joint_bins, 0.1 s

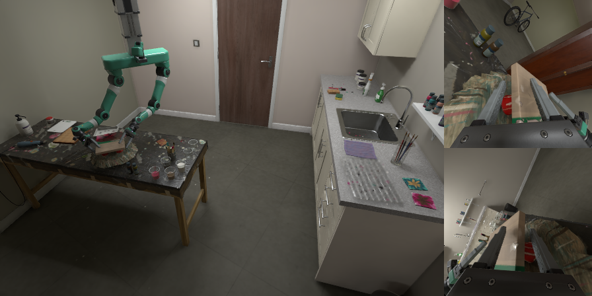R joints 68 33 53 -110 92 -31, 367 -494 151, 84 41 -34, -8 -53 -84, 52. L joints -56 31 56 -31 -22 -83, 396 -310 151, 67 -66 -35, -9 -54 84, 53. Torso joints 363. Base. Camera 2130 -394 1225, -71 39 -58, 49 87 -1

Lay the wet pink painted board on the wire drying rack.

128 128 128 128 128 128 61 128 127 130 129 127 127 63 128 128 128 128
